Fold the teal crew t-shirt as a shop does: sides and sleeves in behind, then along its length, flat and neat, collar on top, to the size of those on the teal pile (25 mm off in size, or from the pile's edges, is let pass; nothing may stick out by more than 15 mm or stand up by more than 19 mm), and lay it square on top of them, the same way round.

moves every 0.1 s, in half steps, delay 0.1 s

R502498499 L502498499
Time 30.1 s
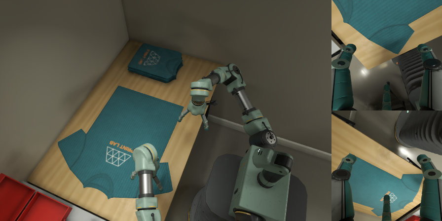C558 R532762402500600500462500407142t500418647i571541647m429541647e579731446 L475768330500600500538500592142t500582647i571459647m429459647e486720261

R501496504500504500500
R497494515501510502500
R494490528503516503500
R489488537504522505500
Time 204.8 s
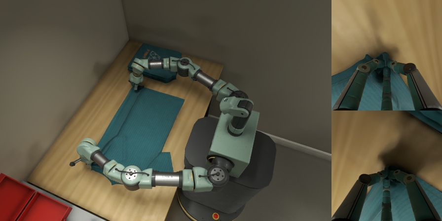C558 R439818503475596511589528463002t500494647i506507646m489506646e525757486 L383818369474596511412472537002t500507646i507493646m492495643e457758324

hold
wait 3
Rt500525482i473481475m531483475 Lt500476483i471519474m524513481
Rt500507492i489490489m515492489 Lt500493493i488510488m509505493
Rt500485499i510503499m494504499 Lt500514499i509497498m491494501
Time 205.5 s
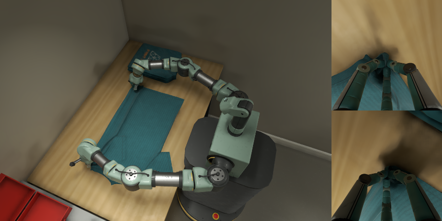C558 R439819503473596512588529463002t500494647i506507646m489505646e525758487 L382818370473596511412471537002t500508646i507493646m491495643e457758324

Rt500478500i518508501m486509501 Lt500521501i517492501m484490504
Rt500478501i521510502m484512502 Lt500522502i519491502m482488505
Rt500488501i513507502m489508502 Lt500511501i513493502m488493503
Rt500497501i505503501m496503501 Lt500502500i505498500m496498500
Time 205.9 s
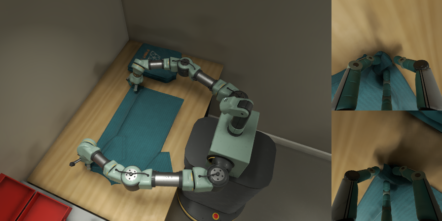C558 R439819503473596512588529463039t500471646i523513646m476514646e525758487 L382819370473596511412471537040t500529647i523487646m476486647e457758324

Rt500501500
Ri499500500m501499500 Li499500500m501500500
Rt500501500
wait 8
R505496496 L506498498
hold
R506496498
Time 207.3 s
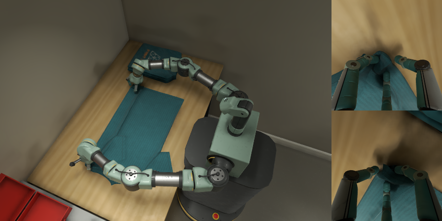C558 R439819503473596512588529463042t500471647i525515646m475514647e525758487 L382818370473596511412471537042t500529647i525485646m475485647e457758323

hold
hold
hold
R503484497499502498500 L506482498499500498500
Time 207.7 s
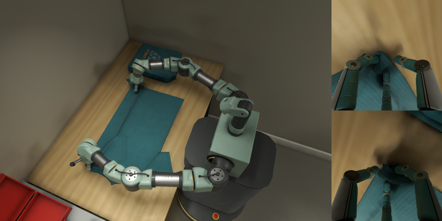C558 R439819503473596512588529463042t500471647i525515646m475514647e526757487 L382819370473596511412471537042t500529647i525485646m475485647e457759323

R506468498497502497500 L507468497499500496500
R507450497496500495500 L510450497498502494500
R513440494497500493500 L513440494497502493500
R518432491495500491500 L519432492495500491500
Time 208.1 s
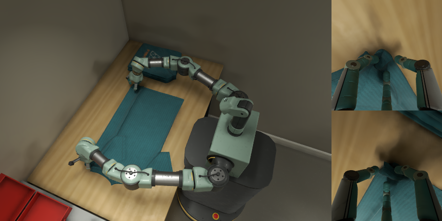C558 R440814503475596510588527462042t500471647i525515646m475514647e525755486 L383814369475596510411473538042t500529647i525485646m475485647e457756324

R526428487496500488500 L526428491497500490500
R534426485496500488500 L536426487496500488500
R542428482496500488500 L545426482496500488500
R552430478494500487500 L554430477496500488500
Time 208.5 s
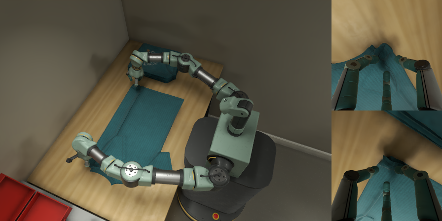C558 R444802501481598508590520461042t500471647i525515646m475514647e525747485 L387802368481598508410480538042t500529647i525485646m475485647e458748325

R558436476494500487500 L559436475496500488500
R562440475494500489500 L561442474496500488500
R561448474495500491500 L562448475496500488500
R558458476495500491500 L558458476495500491500
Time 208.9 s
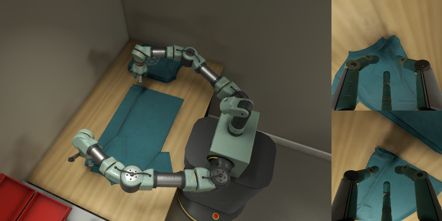C558 R453791497488599505591513461042t500471647i525515646m475514647e530739489 L396791364488599506409487539042t500529647i525485646m475485647e459740317

R549466478497500493500 L550466480497500493500
R533478486498500494500 L533478486
hold
hold
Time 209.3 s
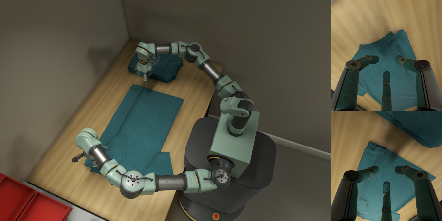C558 R460786494491600503591509461042t500471647i525515646m475514647e536735492 L404786360491600504408491539042t500529647i525485646m475485647e461736311

hold
L504498499
hold
B496500500
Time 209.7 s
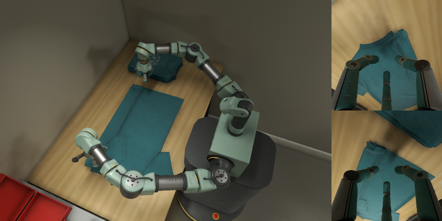C558 R460786494492600503592509461042t500471647i525515646m475514647e536734492 L404786361492600504408491539042t500529647i525485646m475485647e461735311

B484500500
B468500500
R513490494 B454500500
B447500500
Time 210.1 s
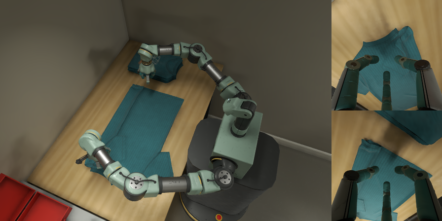C558 R467787492493600503592508461042t500471647i525515646m475514647e543734490 L411787358493600503408492539042t500529647i525485646m475485647e467735307

B446500500
L498502501 B454500500
B468500500
B485500500
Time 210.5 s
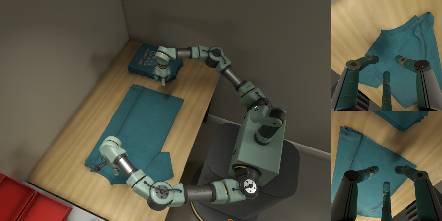C558 R489785482491600503591510461042t500471647i525515646m475514647e562734482 L433785349491600504408490539042t500529647i525485646m475485647e486735300

hold
hold
hold
hold
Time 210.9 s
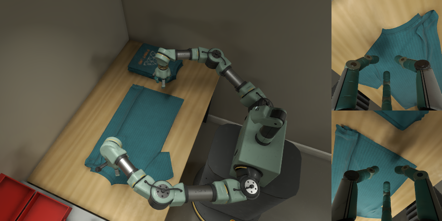C558 R488787483493600503592508461042t500471647i525515646m475514647e564735480 L432787349493600503408492539042t500529647i525485646m475485647e490736300

hold
hold
hold
hold
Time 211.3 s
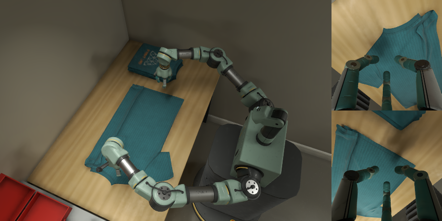C558 R490786482492600503592509461042t500471647i525515646m475514647e566734480 L433786348492600504408491539042t500529647i525485646m475485647e490735298

R515502496t500496500i504502500m496502500 L526502497t500504500i504498500m496498500
R531502490 L556502496
R546504483 L583504494
R553508480 L599508495
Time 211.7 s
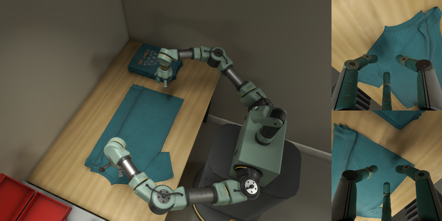C558 R492787482492600503592509461048t500468647i528516646m472516647e567734482 L438787348492600503408491539049t500532647i528484646m472484647e490735295

R556514477 L606514494
R558518479499500498500 L611518495500500497500
R560522479 L617522495
R562524478 L620524495499500496500
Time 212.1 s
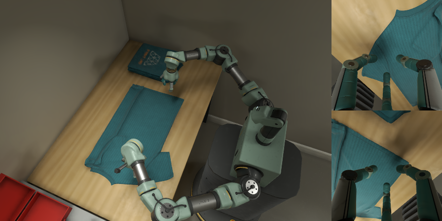C558 R501789478492600503592509461050t500467647i529517646m471516647e575736487 L456790348491600504408491539050t500533647i528483646m471483647e493737284

R560526479499500498500 L619526494
R559528481 L614526495
R555530482497500497500 L606530494
R550532482 L599532495499500496500
